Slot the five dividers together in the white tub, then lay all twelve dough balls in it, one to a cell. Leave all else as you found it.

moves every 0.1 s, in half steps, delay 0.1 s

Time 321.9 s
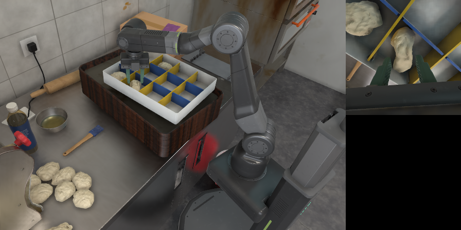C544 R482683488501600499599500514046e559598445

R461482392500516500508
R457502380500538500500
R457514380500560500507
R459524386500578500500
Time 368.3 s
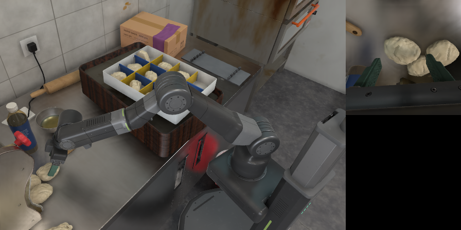C544 R410729408458590490524500403088e519633413

R480542497
R484534497
R492520498
hold
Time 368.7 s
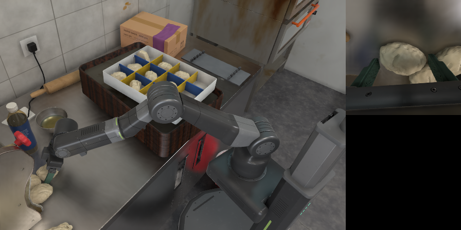C544 R405738408458590490523500403088e513642412

hold
R502496500500500500465
hold
R502498500
hold
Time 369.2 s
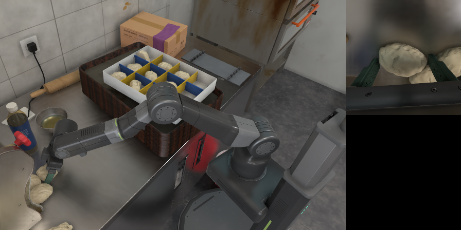C544 R405738408458590490523500403088e513643412

hold
hold
hold
hold
R502476500
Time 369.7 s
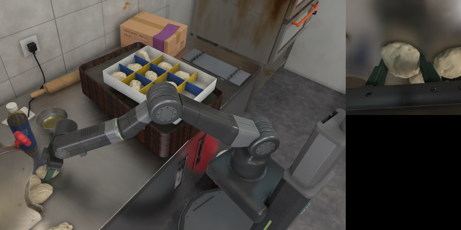C544 R405738408458590490523500403055e513643412

R504450500
R508422502
R520408507
R543400520
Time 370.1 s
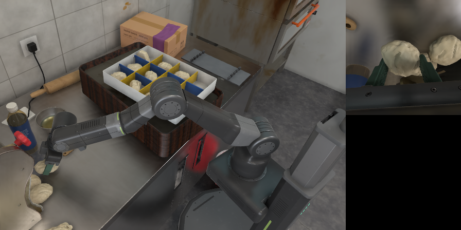C544 R406727408458590490523500403054e515638412

R565402533500502500500
R582408543
R592418548502502498500
R598426550
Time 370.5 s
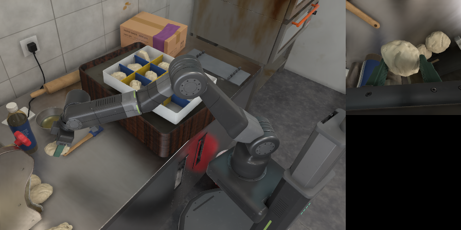C544 R417710414457590490522500403054e528620417

R600430552502502496500
R600432554502502494500
R602434554502502494500
R602438556500502494500
